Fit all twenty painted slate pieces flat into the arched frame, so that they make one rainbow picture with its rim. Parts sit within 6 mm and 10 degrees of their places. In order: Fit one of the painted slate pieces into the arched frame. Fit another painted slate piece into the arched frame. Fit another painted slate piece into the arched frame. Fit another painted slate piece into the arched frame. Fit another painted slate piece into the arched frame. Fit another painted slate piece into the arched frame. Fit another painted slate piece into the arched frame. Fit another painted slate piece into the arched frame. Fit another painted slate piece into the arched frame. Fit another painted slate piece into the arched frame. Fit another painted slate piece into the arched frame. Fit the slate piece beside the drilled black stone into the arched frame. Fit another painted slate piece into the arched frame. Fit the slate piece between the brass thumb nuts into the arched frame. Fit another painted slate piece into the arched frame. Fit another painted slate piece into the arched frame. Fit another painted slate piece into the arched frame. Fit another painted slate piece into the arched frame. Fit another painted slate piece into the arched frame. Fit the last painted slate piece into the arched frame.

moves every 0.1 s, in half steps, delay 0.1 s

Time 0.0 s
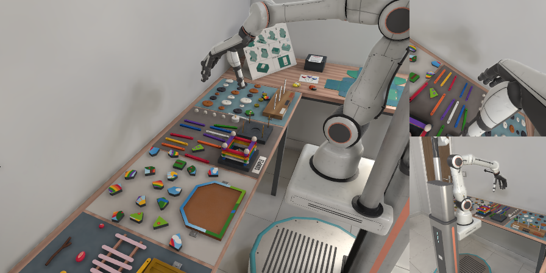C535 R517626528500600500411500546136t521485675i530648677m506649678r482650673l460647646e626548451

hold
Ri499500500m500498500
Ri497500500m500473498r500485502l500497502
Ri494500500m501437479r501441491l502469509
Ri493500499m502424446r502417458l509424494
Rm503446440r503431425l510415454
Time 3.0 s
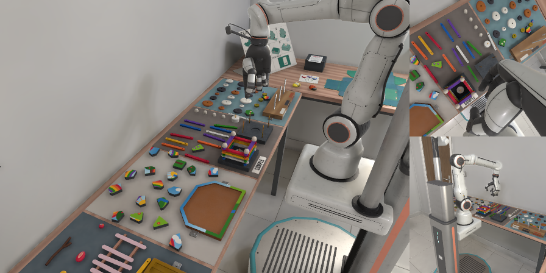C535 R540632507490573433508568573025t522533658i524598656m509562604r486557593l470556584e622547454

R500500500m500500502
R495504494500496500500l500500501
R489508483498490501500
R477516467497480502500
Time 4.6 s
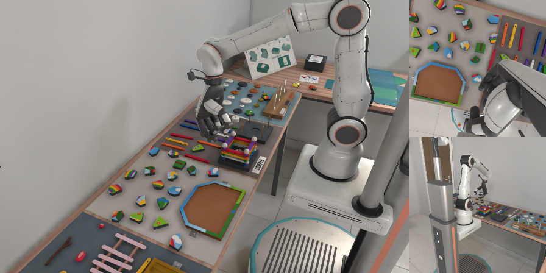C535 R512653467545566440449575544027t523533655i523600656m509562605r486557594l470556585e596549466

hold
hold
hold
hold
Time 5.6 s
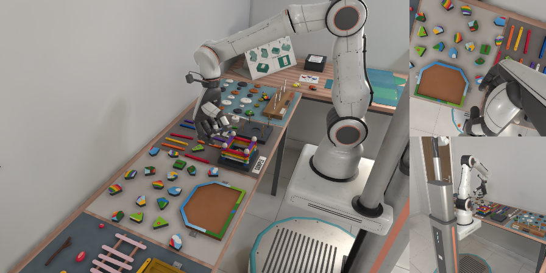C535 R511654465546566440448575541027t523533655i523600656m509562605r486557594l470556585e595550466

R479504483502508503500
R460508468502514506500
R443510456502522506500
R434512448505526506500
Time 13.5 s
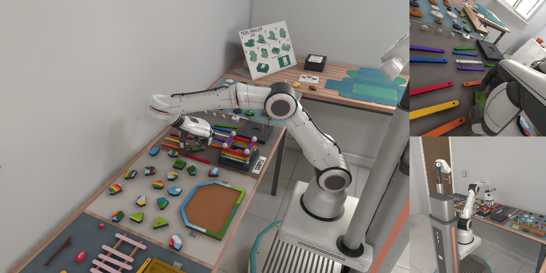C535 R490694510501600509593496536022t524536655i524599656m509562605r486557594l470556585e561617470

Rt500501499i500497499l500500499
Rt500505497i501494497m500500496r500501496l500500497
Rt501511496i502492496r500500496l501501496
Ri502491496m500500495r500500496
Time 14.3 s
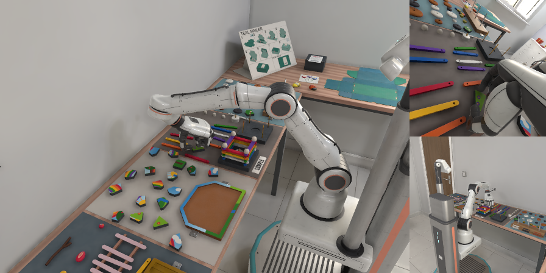C535 R490694510501600509593496536022t524536655i524598657m509562598r486557587l470557579e561617470

R499472496500494500500
R495470491500488500500m500500496r500501496l500501497
R491470482500478500500
R486474473500466500500m500501497r500501497l500501497
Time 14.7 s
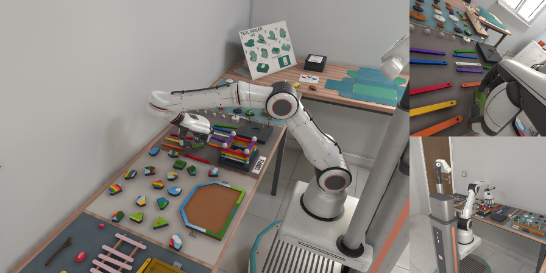C535 R489689509500600509592496540022t524536655i524598657m509562593r486558583l469558575e562616469

R482482461500452500500
R479490451500440500500m500502498r499502498
R481494444500434503500
R484496441500434503500
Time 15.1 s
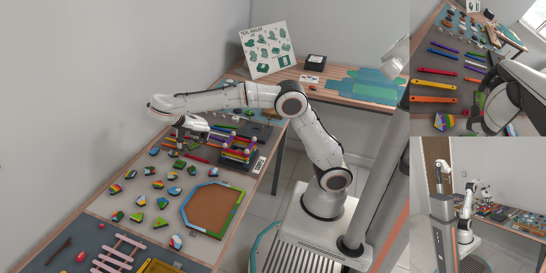C535 R484685500498600508572496569022t524536655i524598657m509563590r486560580l469559572e567612463

R491496441500434503500
R501498440500432503500
R513496439500432503500
R522496437498434501500
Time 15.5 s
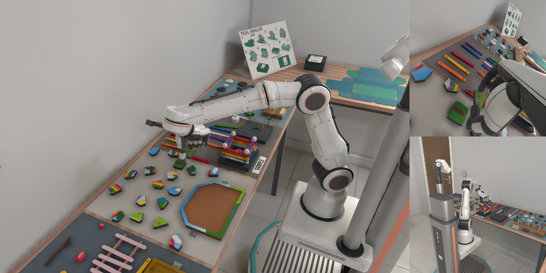C535 R481685487494600506529496596023t524536655i524598657m509564589r486560579l469559572e582604458

R534498433498432501500
R545498434500432503500
R558496431498430501500
R565496431498432501500
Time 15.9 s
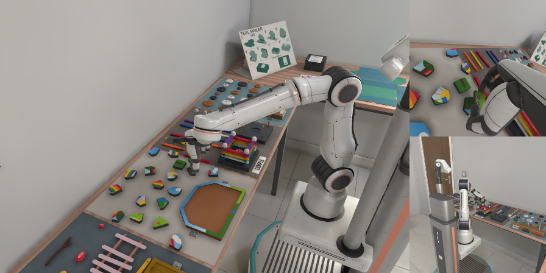C535 R487685472492600503478495597023t524536655i524598657m509564589r486560579l469559572e603599458

R574498429498434501500
R579498430497434500500
R585498430497434500500
R583500434497440500500
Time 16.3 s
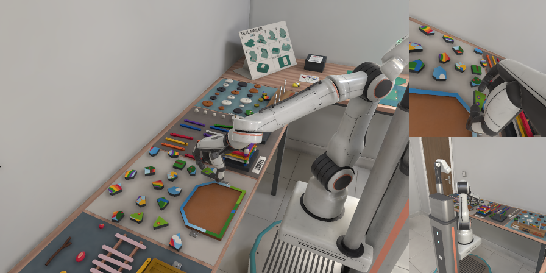C535 R502685456492600500433495574023t524536655i524598657m509564589r486560579l469559572e630599465

R574506442496448498500
R564514452496458498500
R545516467496470498500
R528514481496482498500
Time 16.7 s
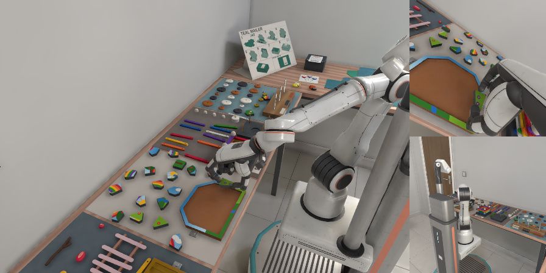C535 R519687443492600497409494542023t524536655i524598657m509564589r486560579l469559572e649606475

R513510490496492498500
hold
hold
hold
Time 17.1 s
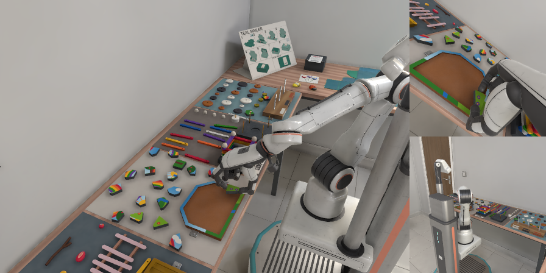C535 R522689440493600495406495534023t524536655i524598657m509564589r486560579l469559572e653607476

R501506502502498499500
R503514500504498499500
R506514501
R508508504t500508498i501492497
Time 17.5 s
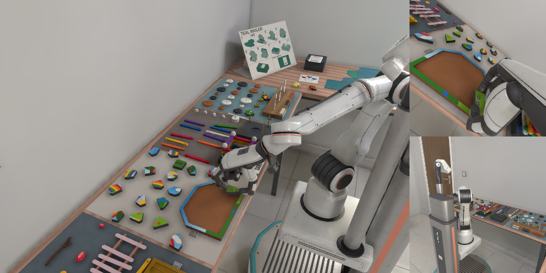C535 R522690440494600496406496533023t524536655i524598657m509564589r486560579l469559572e652607476

Rt500503499i500497499
R504502502t500499500i500501500
Rt500498500i500502500
Rt500497500i500502500
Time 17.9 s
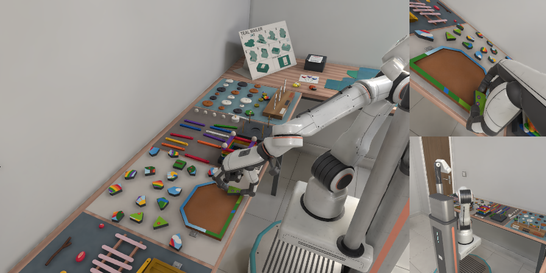C535 R523692440494600497406495533023t524536655i524598657m509564589r486560579l469559572e653608477

Rt500496500i500503500m500499502r500499501l500499501
Rm500499507r500500505l501498505
Rt499498500m500499508r500498505l501498504
Rm500500509r500498510l501498507
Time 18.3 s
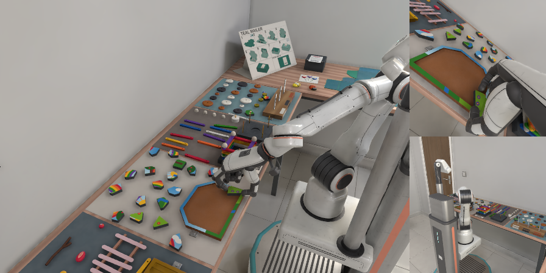C535 R524692440494600497406495533028t524533655i524601657m509563592r486560581l469558574e653608477

Rm500500508l500499505
Rm500499507r500499506l500500504
R498500501r500500503l501500502
Rr500500503l501500502
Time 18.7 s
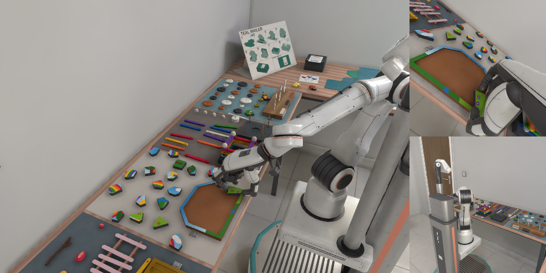C535 R524692440494600497406495533029t523532655i524601657m509562603r486557591l469556581e653608477

Rm500500501r500500502l501500502
Rl501500502
Rl501499502
hold
R500496500
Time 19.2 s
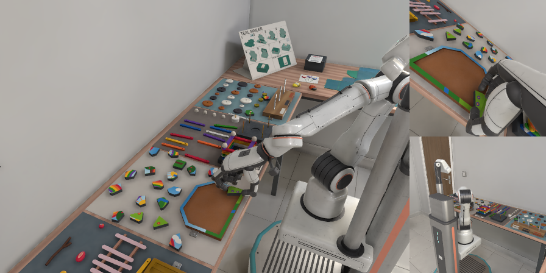C535 R523692440494600497406495533028t523532655i524601657m509562605r486557594l470555584e652607477

R500486500
R497478500t500500501i499500500
R489474496500504500500t500503500i500497499m500500499r500500499l500500499
R470476488500512500500t500502499i500498499m500500501r500500499l500501500
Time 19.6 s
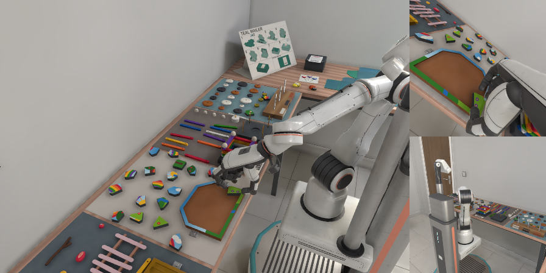C535 R523689440494600497406495534028t523532656i523601657m509562605r486557594l470555585e653608477

R450482478500522500500t500502500m500500499
R431490468500530500500t501507498i501493498m500500497r500500497l500501498
R419496462500534500500t500501500i500499501m499500500r500500501l500499500
R412500460500536500500m500500501r500500501
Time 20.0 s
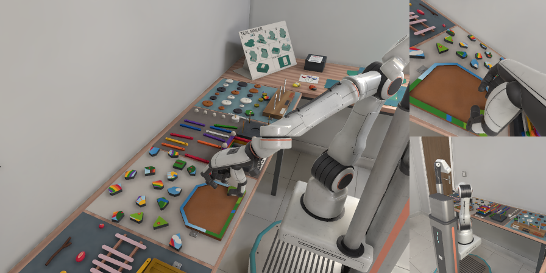C535 R511685434493600497414496550020t523537654i524596655m509562603r486557592l469556583e638602472

R411500458500538500500m500500502
R411500458500540503500i500501500
R408500458500540503500
R407500456500540503500
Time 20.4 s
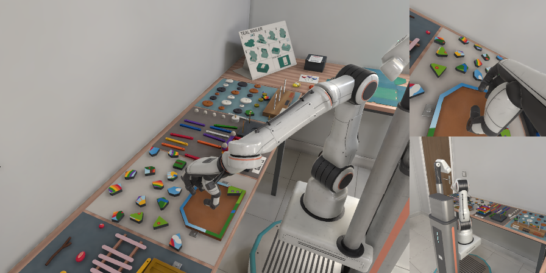C535 R491685425493600499432496574023t523535655i524598657m509562605r486557593l469555584e611598458

R411502458498538501500
R415506460498536501500
R424512465500532503500
R436518471500526503500
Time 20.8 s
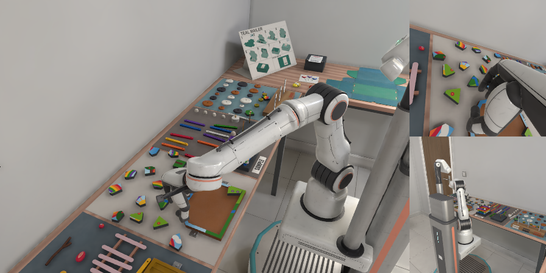C535 R471686416493600501456496590024t523535655i524598657m509562605r486557593l469555584e585605442

R457518481498518501500
R471516490498512501500
R486510496
hold
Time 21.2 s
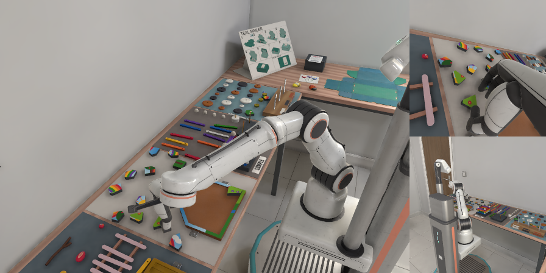C535 R462691412493600502469496595024t523535655i524598657m509562605r486557593l469555584e571614434

hold
hold
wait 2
R503496500
hold
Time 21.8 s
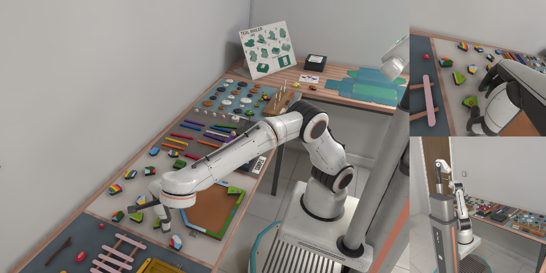C535 R462691412492600502468496595024t523535655i524598657m509562605r486557593l469555584e571615434

R503496500
hold
hold
R501506502
R501514502
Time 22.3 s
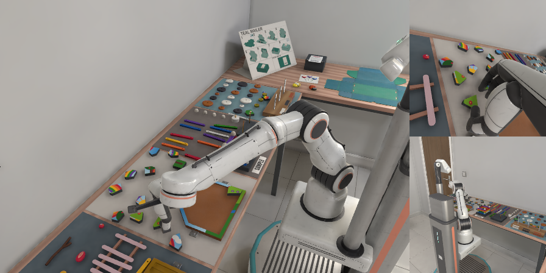C535 R462690412492600501468496595024t523535655i524598657m509562605r486557593l469555584e571614434

R501516502
R501510502t501504500i500497500
Rt501506500i500495500
R503500500i500495500
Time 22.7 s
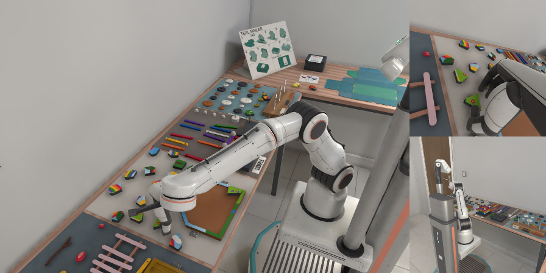C535 R462694412492600502468496595021t523537655i524597657m509562605r486557593l469555584e570615433

R503500500t500498500i501495500
Ri501495500
R501498502t500500499i500498499
Rt501507498i501494497m500500497r500500497l501501497
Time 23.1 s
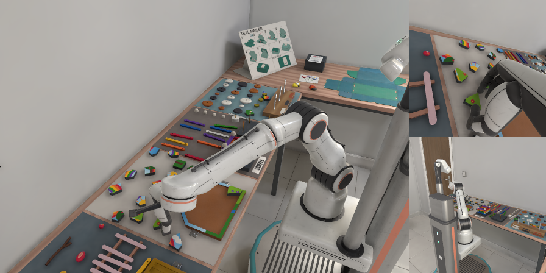C535 R462694412492600502468496595018t524537655i525591657m509562605r486557593l469555584e571615433

Rt501512497i501491496m500500495r500500496l501501496
Rt501512497i502489496r500500496
R501496502m500500495r500500496l501501496
R503490500t501511496m500500496r500500496
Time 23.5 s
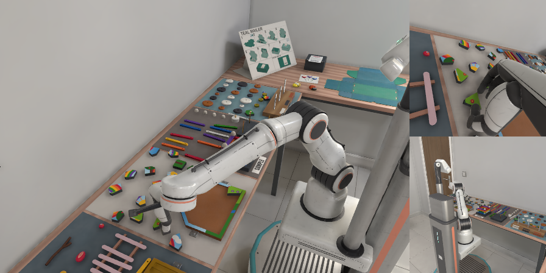C535 R462694412492600501468496595016t524539655i525591657m509562600r486557589l470556581e570615433

R504480502m500500496r500501496l501501497
R511474504500498503500m500500496r500501496l500501497
R523470510501494502500m500500496r500501496l500501497
R546468520500486500500m500500496r499501496l500501497
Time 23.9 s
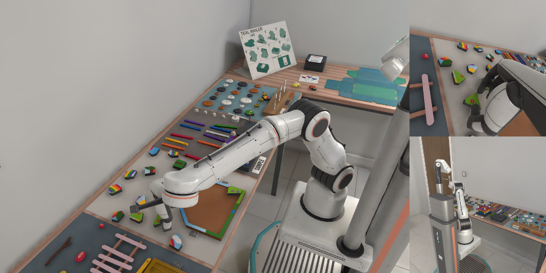C535 R464690413491600501467496594016t524539655i525591657m509562595r486558584l470558576e572614434

R569472530500478500500m500501496r499501497l500501497
R588480537501472502500
R595490540503470500500m500502498r500502498l500501498
R599496542502470499500
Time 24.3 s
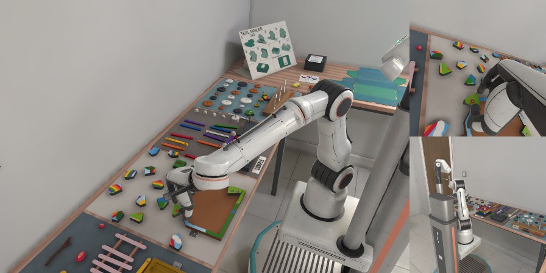C535 R479685419490600501451495587017t524539655i525591657m509563590r486559581l469559573e589603444

R602498545502468499500
R602498545502468499500
R597498543503470500500
R593498541503472500500
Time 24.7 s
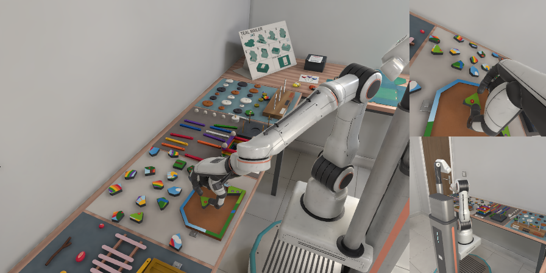C535 R501685428490599499431493572017t524539655i525591657m509564589r486560580l469559572e615598460

R588500537502474499500
R573502531500478497500
R554508523500484497500
R534512517499490498500
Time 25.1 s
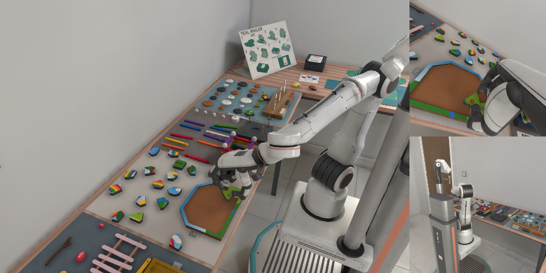C535 R518686435489599498419492558017t524539655i525591657m509564589r486560580l469559572e638602475

R515508509
R504502502502498499500
R500498500502500499500
hold
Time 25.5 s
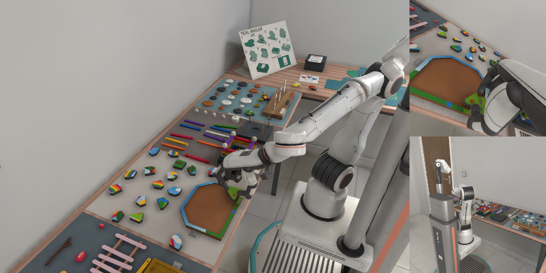C535 R521687436489599498416492554017t524539655i525591657m509564589r486560580l469559572e643604479

R498500501
R500506500
R501512502500502500500
R502516503
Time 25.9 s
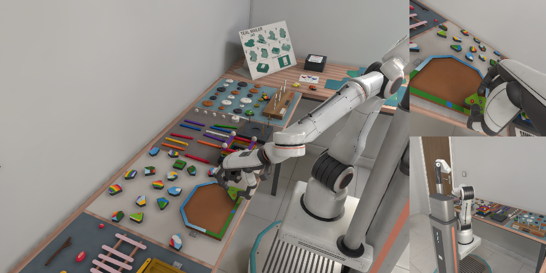C535 R521688436490599498417492555017t524539655i525591657m509564589r486560580l469559572e643604478

R502514503
R504510505
R505506506t501509497i501492497r500501500
Rt500503499i500497499
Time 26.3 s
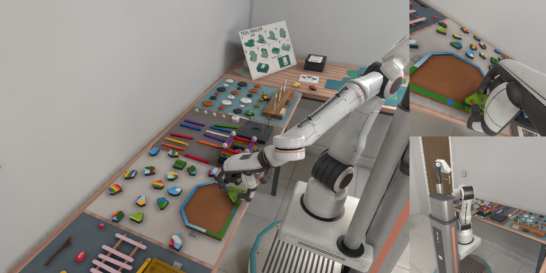C535 R522691437490599498417492556017t524539655i525591657m509564589r486560580l469559572e642604478

R502500503t500499500i500501500r500499500
Rt500498500r500499500
Rt500497500i500503500
R500500500i500505500m500499505r500499503l501498503
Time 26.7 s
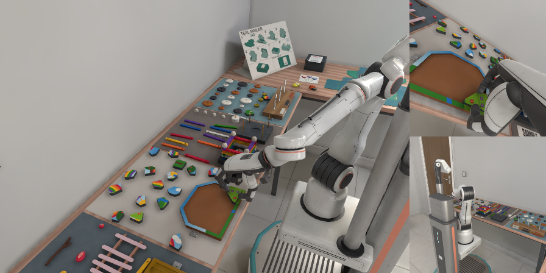C535 R522691437490599498417492556019t524538655i525592657m509564589r486560580l469559572e643604478

Rt500499500i499504500m500499508r500498506l500498504
Rm500500508r500499505l501497508
Rm500500508r500499509l500499506
Rt500501499m500499507l501499503
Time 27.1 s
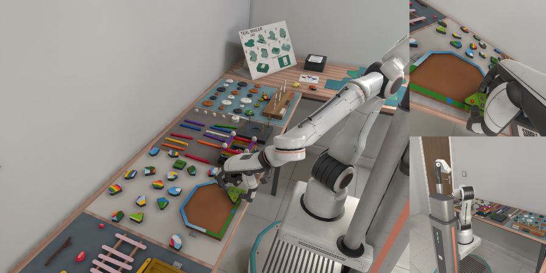C535 R522691437490599498417492556022t524536655i524596657m509563598r486558585l469556578e643604478

Rm500499506r499499506l501500502
R500500503l501500502
Rr500500502l500500502
Rm500500501l500500503
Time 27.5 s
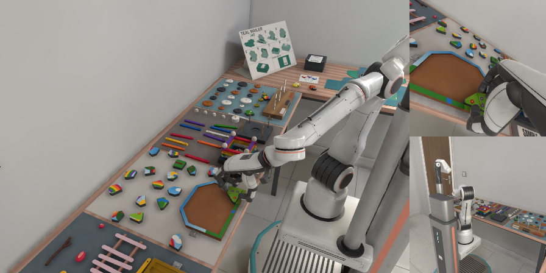C535 R522692437490599498417492556021t524537654i524597657m509562605r486557593l470556582e643604478

hold
hold
R500492500
R498482501t500497500i500502499
R487474503500502500500t500496500i500504499
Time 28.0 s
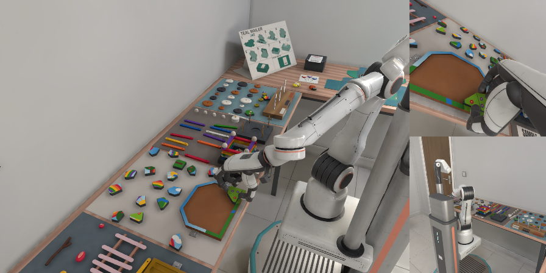C535 R522690437490599498417492556021t524537654i524597657m509562605r486557594l470556584e643604478

R470474504500506500500
R441480506497512500500
R418488509496518501500
R399494511497522502500
